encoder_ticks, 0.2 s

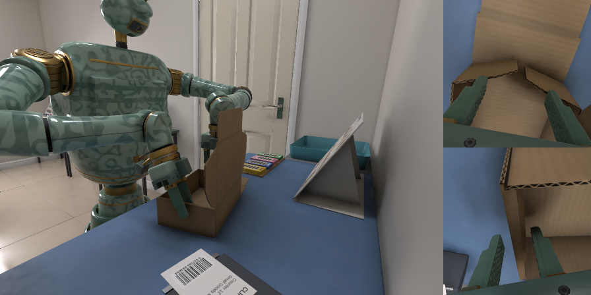R joints 75 39 -84 115 72 -96 83, 512 -130 61, 43 5 -90, -37 92 -13, 33. L joints 88 30 -91 109 111 -105 38, 443 97 81, 0 0 -100, 96 26 0, 70. Torso joints 266. Base. Camera 841 -467 328, -55 80 -24, 82 57 2
2899,2486,1096,3355,2870,956,2992,33,3054,2391,1009,3289,3310,854,2478,70,266,0,0,2048

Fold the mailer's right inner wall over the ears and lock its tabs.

2957,2461,1105,3293,3058,912,2908,33,3044,2390,1009,3279,3302,859,2467,70,265,0,0,2048
